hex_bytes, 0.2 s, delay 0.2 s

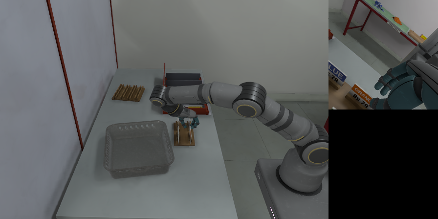R 104 641 840, 6 98 19, 100 -7 2, 14, tips 13 26 104, 20 53 106, 5 53 105. Base. Camera 731, 0 55 83, 100 0 0

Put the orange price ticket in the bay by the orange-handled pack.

80580D817800800800D07800800800800800800800800800800800800
